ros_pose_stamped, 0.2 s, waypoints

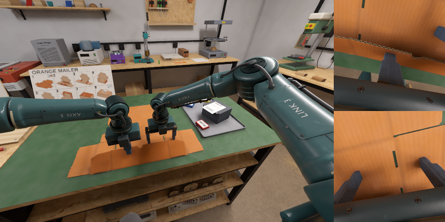R 520 -96 15, 1 0 -100, -1 -100 0, 110. L 456 50 56, 1 0 -100, 2 -100 0, 0. Base. Camera 112 -21 472, 79 -20 -57, -24 -97 0
right_pose: {position: {x: 0.5196, y: -0.0962, z: 0.0148}, orientation: {x: -1.000, y: 0.005, z: -0.007, w: 0.000}}
right_gripper: {position: 0.1099}
left_pose: {position: {x: 0.4561, y: 0.0504, z: 0.0557}, orientation: {x: -1.000, y: -0.012, z: -0.005, w: 0.000}}
left_gripper: {position: 0.0000}
base: {forward: 0.0000, left: 0.0000, turn_left: 0.000}

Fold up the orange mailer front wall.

right_pose: {position: {x: 0.5173, y: -0.0962, z: 0.0009}, orientation: {x: -1.000, y: 0.000, z: 0.000, w: 0.000}}
right_gripper: {position: 0.1100}
left_pose: {position: {x: 0.4629, y: 0.0528, z: 0.0457}, orientation: {x: -1.000, y: 0.004, z: -0.004, w: 0.002}}
base: {forward: 0.0001, left: 0.0004, turn_left: 0.000}
